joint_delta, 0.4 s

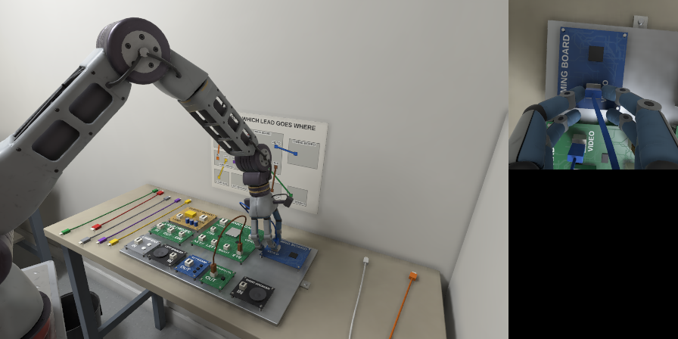R joints 0 39 99 -22 38 166, 908 -55 44, 11 -23 -97, -86 -51 2, 18, tips 18 -17 145, 18 18 146, -18 26 146, -18 -26 146. Torso joints 355. Base. Camera 435 -581 531, 57 74 -35, 80 -60 3

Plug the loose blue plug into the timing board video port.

R487455499512548493499t500500499i500499500m500497500r500503500
